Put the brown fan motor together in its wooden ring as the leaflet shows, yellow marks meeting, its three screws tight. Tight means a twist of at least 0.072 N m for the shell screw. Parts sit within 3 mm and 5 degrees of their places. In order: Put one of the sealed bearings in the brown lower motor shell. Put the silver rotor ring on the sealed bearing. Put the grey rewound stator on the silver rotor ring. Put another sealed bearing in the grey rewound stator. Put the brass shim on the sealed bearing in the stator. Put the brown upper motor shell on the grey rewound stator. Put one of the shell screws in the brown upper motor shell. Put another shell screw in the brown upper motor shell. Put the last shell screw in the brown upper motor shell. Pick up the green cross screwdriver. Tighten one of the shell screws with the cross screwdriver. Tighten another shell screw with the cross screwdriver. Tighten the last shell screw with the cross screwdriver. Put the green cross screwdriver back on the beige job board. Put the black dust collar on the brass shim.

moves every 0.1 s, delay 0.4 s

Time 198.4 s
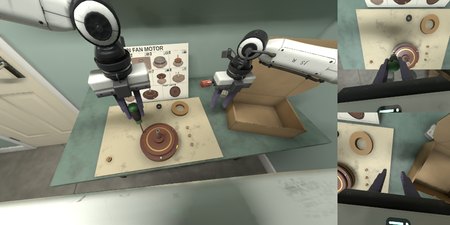C554 R556602334500600500600500509050e614534286 L469581307500600500598500518032e404489277

L501502501500551500500
L500502500500552500500e496511504
L500502500500549499500
L500502500500531499500
hold
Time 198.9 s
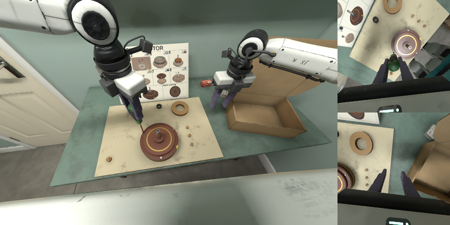C554 R556602334500600500600500509050e614534286 L469581307500600500564500423032e401498281

hold
hold
R488495500503496502500 L501493501500493500500
R476489499507491505500 L503485503500482499500
R466483498511487507500 L509480508499469499500e511485498
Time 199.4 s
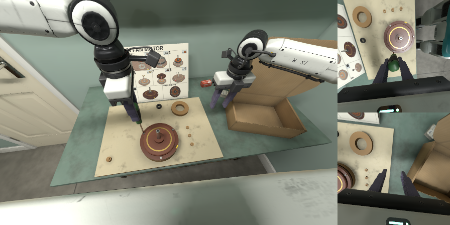C554 R556602334500600500600500509050e614534286 L469581307500600500515500401032e399501282

R459480498512484509500 L515482513498459499500e518483501
R456479498513483510500 L516487517497455498500e517488503
R455479498513483510500 L514492517496454496500e512493502
R455478496513482509500 L512494515495454495500e508497502
R456478495513482510500 L511495514493455495500e505498501
